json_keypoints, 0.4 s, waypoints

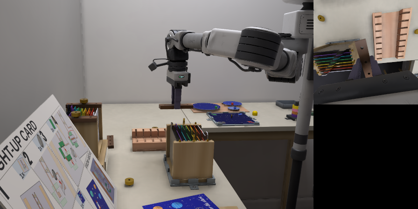R 594 49 193, 1 1 -100, 39 -92 0, 25. Base. Camera 455 1110 454, 19 -95 -24, -98 -19 1
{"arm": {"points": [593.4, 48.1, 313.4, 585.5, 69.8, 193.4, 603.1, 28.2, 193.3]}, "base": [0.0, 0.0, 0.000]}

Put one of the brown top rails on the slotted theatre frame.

{"arm": {"points": [562.7, 88.6, 303.4, 559.5, 99.5, 183.5, 565.1, 80.3, 183.3]}, "base": [-0.1, 0.0, 0.000]}
